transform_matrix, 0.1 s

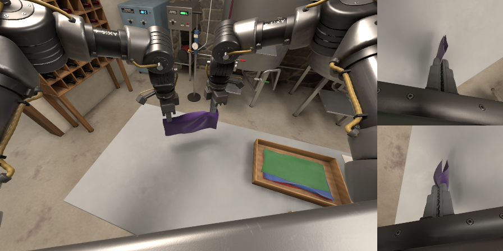R 553 -167 188, 0 0 -100, -99 -14 0, 2. L 527 26 188, 0 0 -100, 99 13 1, 2. Base. Camera 127 -9 617, 63 -7 -77, -12 -99 0
right matrix: 0.140 -0.990 0.001 0.553 -0.990 -0.139 0.002 -0.167 -0.002 -0.001 -1.000 0.188; gripper: 0.002
left matrix: -0.133 0.991 0.005 0.527 0.991 0.133 0.005 0.026 0.004 0.005 -1.000 0.188; gripper: 0.002
base: 0.000 0.000 0.000

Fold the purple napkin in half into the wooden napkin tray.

right matrix: 0.253 -0.967 -0.004 0.548 -0.967 -0.253 0.003 -0.197 -0.004 0.003 -1.000 0.197; gripper: 0.000
left matrix: -0.253 0.967 -0.001 0.499 0.967 0.253 0.006 -0.008 0.006 0.000 -1.000 0.196; gripper: 0.001
